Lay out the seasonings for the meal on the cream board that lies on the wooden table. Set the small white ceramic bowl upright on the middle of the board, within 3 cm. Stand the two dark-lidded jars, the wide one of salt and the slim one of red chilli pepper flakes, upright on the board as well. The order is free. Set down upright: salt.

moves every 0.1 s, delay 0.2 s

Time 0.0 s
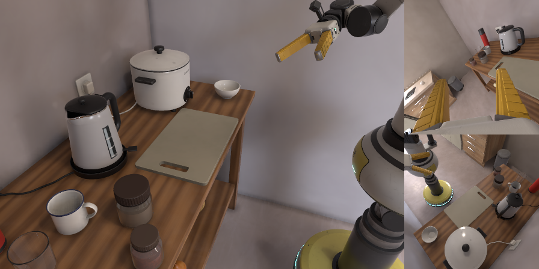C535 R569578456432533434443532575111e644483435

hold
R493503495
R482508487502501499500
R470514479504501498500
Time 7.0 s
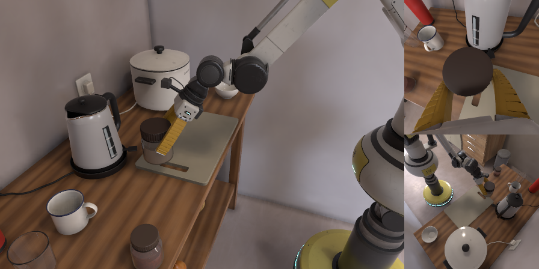C535 R471631428443582493489500599086e586510423

R514499552501511500500
R514499553500511499500
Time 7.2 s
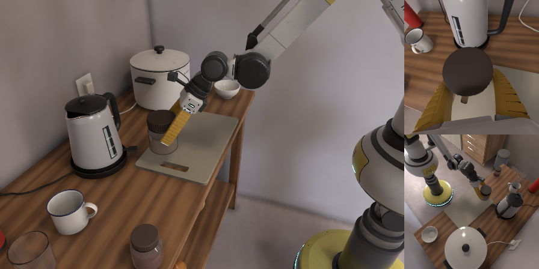C535 R473631439443582497496501600086e587509427

R514500553500510499500
R514500552501510500500
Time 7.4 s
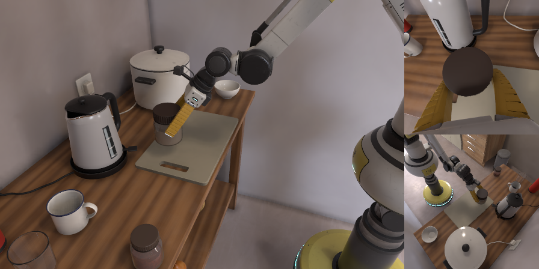C535 R476631450443582502504501600086e588508431

R514500552501509500500
R514502552501508500500
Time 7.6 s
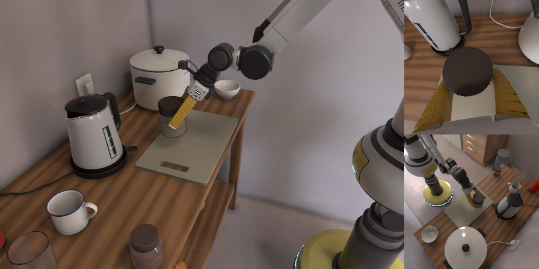C535 R479631461443582505511501599086e590508435

R514505550500508500500
R512508546500507500500
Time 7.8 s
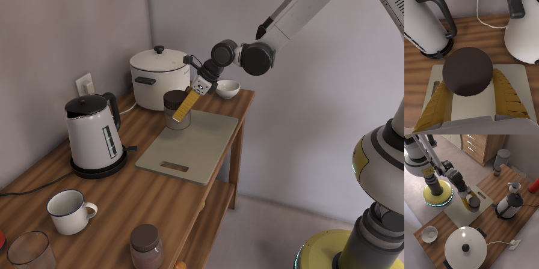C535 R482631473444582509517500599086e591508439

R510512540501505500500
R509516533501504500500
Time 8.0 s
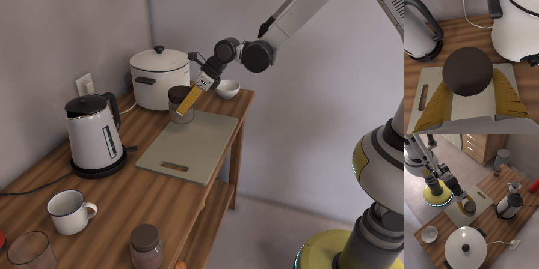C535 R485632483444582512523501597086e592509443

R506519521
R504520511
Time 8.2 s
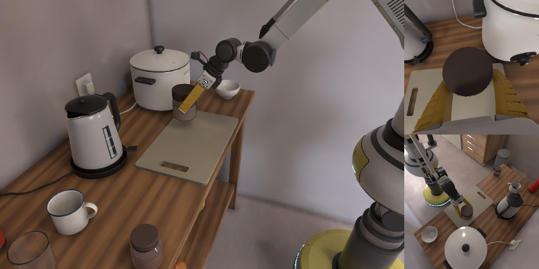C535 R487635492445582514526500597086e591511447

R501518504
R500514501
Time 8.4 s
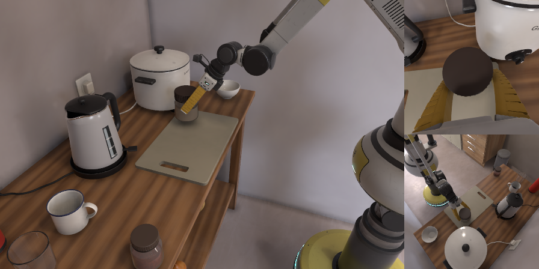C535 R488640495445582515527500596086e590514450

R500507500
hold
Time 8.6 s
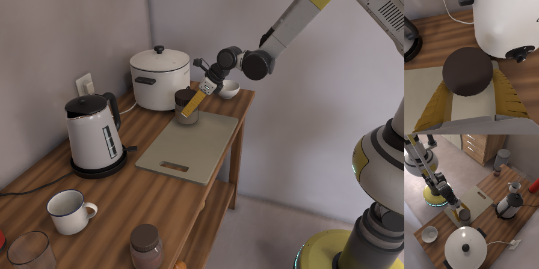C535 R489643496445582515527500596086e588517452

hold
R500500500500500500500
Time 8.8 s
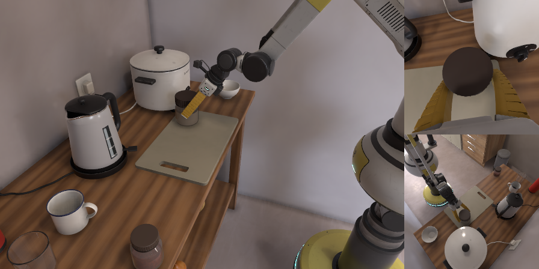C535 R489644496445582515527500596086e588518452

hold
hold
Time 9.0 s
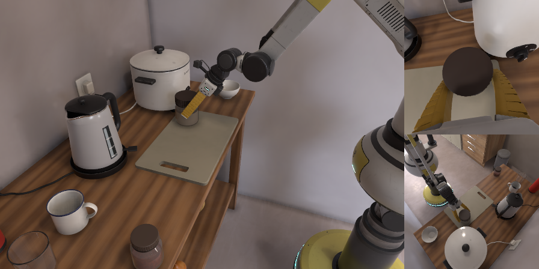C535 R489644496445582515527501596086e588518452

hold
hold
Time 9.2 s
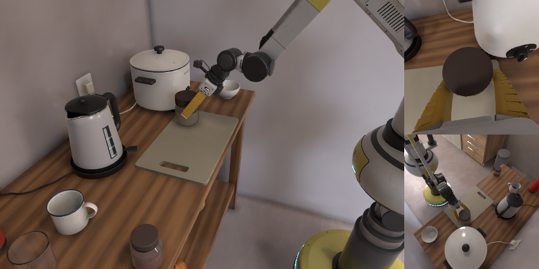C535 R489644496445582515527501596086e588518452

hold
hold
hold
R500500500500500500523
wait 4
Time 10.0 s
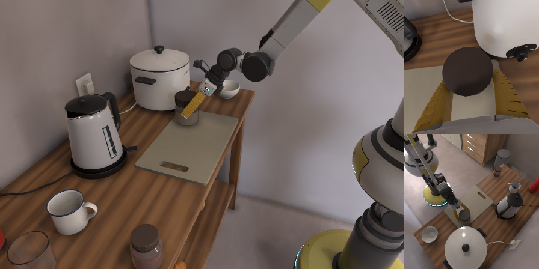C535 R489644496445582515527501596086e588518452

hold
hold
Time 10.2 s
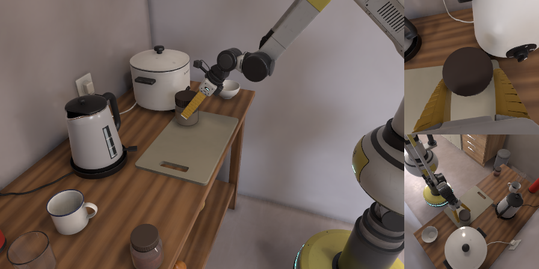C535 R489644496445582515527501596108e588518452

R505494499
R512483497500500499500
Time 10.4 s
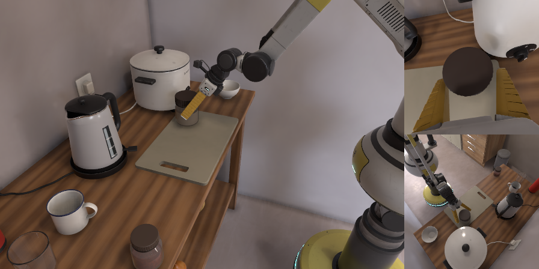C535 R489644496445582515527501596111e588518452

R521472496
R527465496500500500494
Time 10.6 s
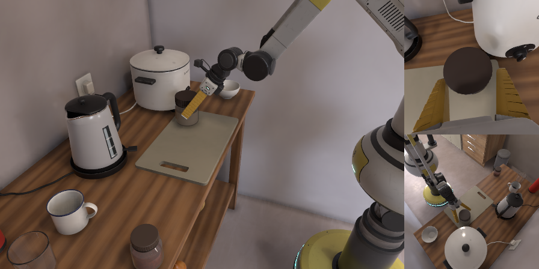C535 R490642496445582515527501596111e588517452

R533468503502500499500
R539473514504499498477
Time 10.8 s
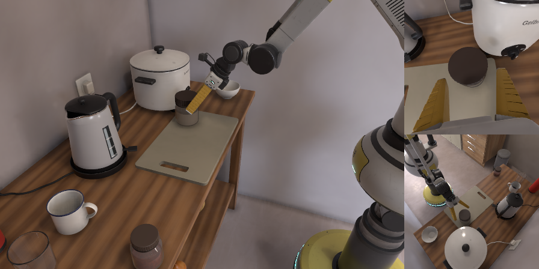C535 R495636495445582515527500596111e592512450

R540484525506498495500
R540495533509498493480
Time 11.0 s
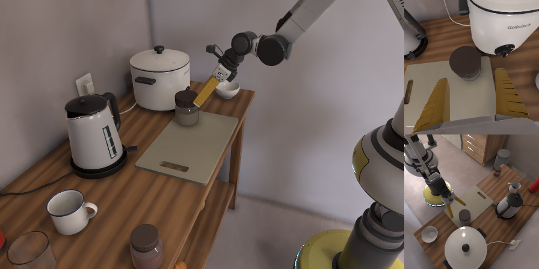C535 R502629496446583517527498596097e599505448

R537504536513497491500
R535508538515497489475
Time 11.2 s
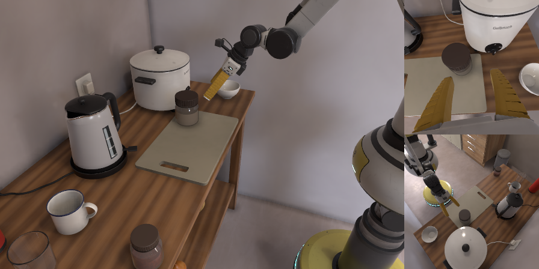C535 R511626502449584520525493597084e605501448

R533511540515497488500
R531513540514497489484
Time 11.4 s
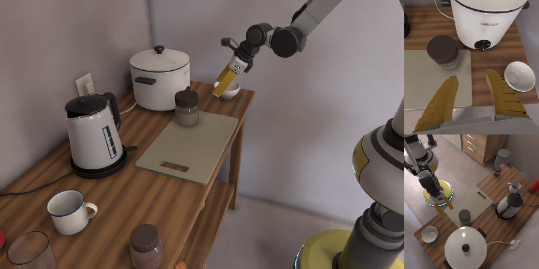C535 R519627510453584527522482596064e607500449

R528515538513497490500
R525516536511498491496
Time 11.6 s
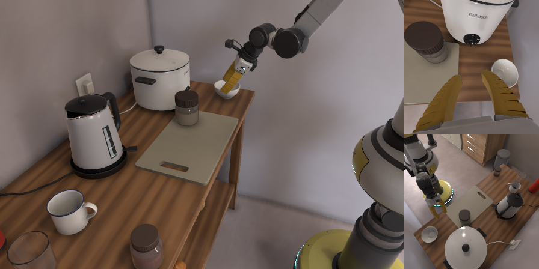C535 R526629518459585534517470594045e608501452

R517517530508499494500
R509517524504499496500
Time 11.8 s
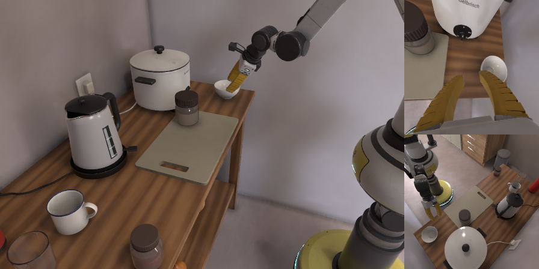C535 R532633526464584541513461591036e607502455

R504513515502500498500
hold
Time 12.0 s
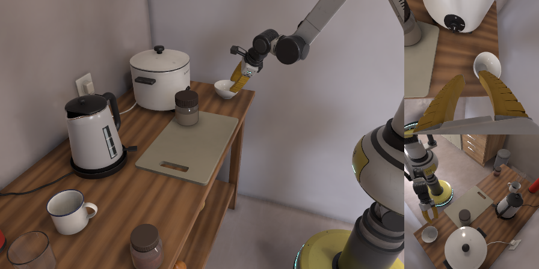C535 R535636532466583544511457589036e606505458

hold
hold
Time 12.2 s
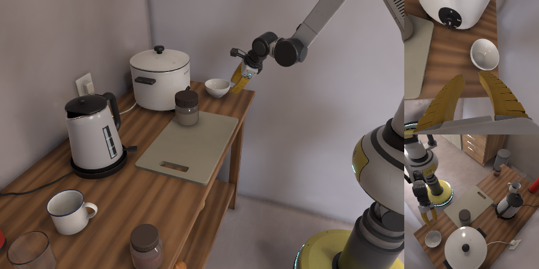C535 R535639535467583545510456589036e605508461

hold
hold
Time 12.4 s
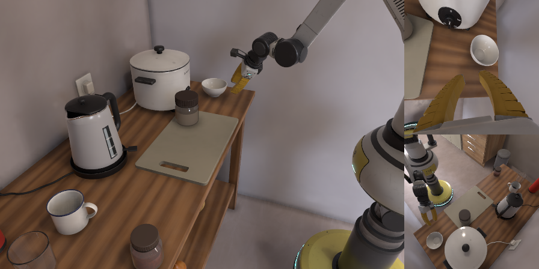C535 R535638534467583545510456589036e605508461

R488500503500499500500
R477500507500497501500
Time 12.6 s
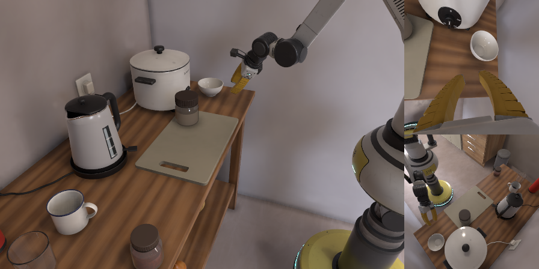C535 R535638534467583545510456589036e605508461

R469501510500496501500
R469500510500496501500
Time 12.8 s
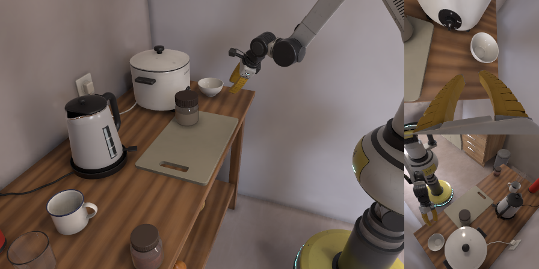C535 R532638535467583545509456589036e604508461

R472500509500497502500
R478500507
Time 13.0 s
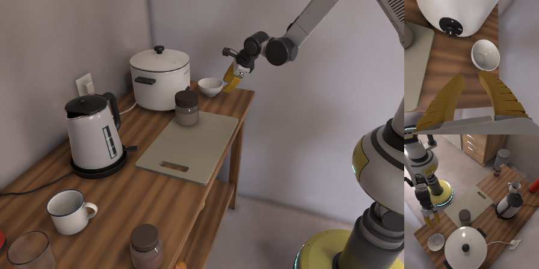C535 R526638537465583544507456589036e602511462

R488500504501499501500
hold
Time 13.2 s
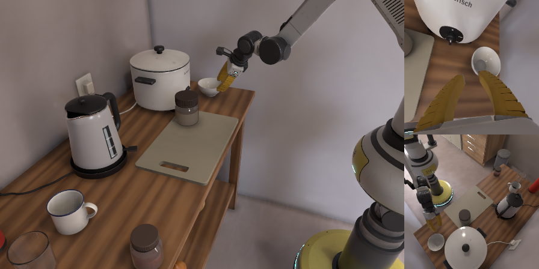C535 R520639539464583543506456590036e600513463

hold
hold
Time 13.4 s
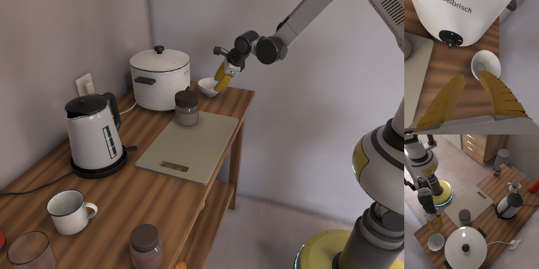C535 R518639540463582543505455589036e599514463

R495510505
R490521510
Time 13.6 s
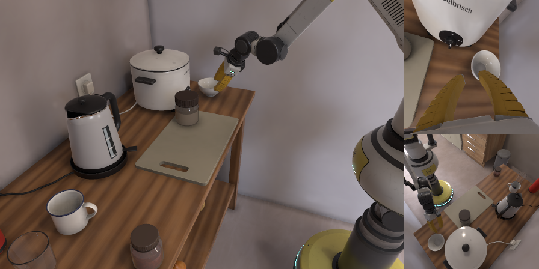C535 R518639540463582543505455589036e599514463

R488526514
R489525513
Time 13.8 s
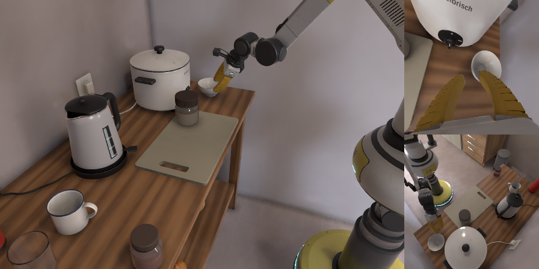C535 R517641541463582543506455589036e598516464

R491521511
R493516508
